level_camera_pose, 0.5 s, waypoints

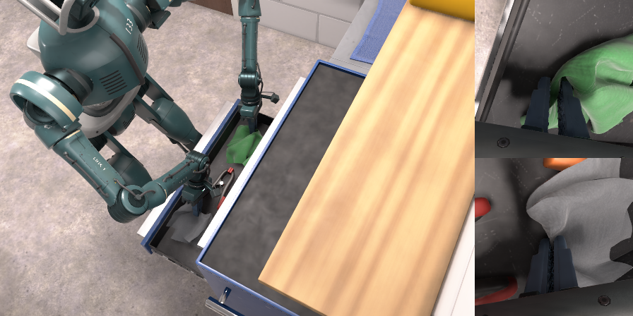R -299 1397 615, -16 90 -40, -45 -43 -78, 3. L -104 1388 926, -2 94 -34, -28 -33 -90, 10. Base. Camera 1417, -10 86 50, 99 12 0
R425849404484590460455457422003 L474847481498594466472467410010 B500500500

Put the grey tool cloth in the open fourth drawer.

R425849404484590460455457422015 L474847481498594466472467410005
